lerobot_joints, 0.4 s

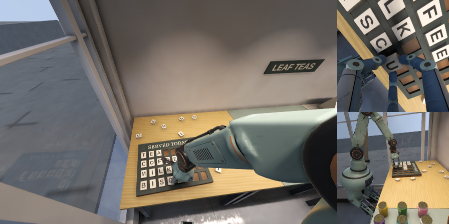R joints -31 9 135 -9 24 83, 270 187 61, 3 6 -100, 71 -70 -2, 30, tips 0 -23 146, 19 11 146, -21 13 146. Torso joints 173. Base. Camera 62 220 671, 74 9 -66, 12 -99 0
{"j1.pos": -31.0, "j2.pos": 9.0, "j3.pos": 134.5, "j4.pos": -8.6, "j5.pos": 23.8, "j6.pos": 82.8, "grip.pos": 21, "thumb_x.pos": 0.0, "thumb_y.pos": -23.1, "thumb_z.pos": 146.2, "index_x.pos": 19.1, "index_y.pos": 10.9, "index_z.pos": 145.9, "middle_x.pos": -21.2, "middle_y.pos": 12.6, "middle_z.pos": 146.1, "t1.pos": 173.4, "forward.pos": 0.0, "left.pos": 0.0, "turn_left.pos": 0.0}

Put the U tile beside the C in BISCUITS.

{"j1.pos": -30.8, "j2.pos": 9.0, "j3.pos": 134.6, "j4.pos": -7.3, "j5.pos": 23.4, "j6.pos": 81.4, "grip.pos": 11, "thumb_x.pos": 0.0, "thumb_y.pos": -15.2, "thumb_z.pos": 143.2, "index_x.pos": 11.2, "index_y.pos": 6.2, "index_z.pos": 142.3, "middle_x.pos": -12.2, "middle_y.pos": 5.6, "middle_z.pos": 142.1, "t1.pos": 173.4, "forward.pos": -0.2, "left.pos": 0.0, "turn_left.pos": 0.0}
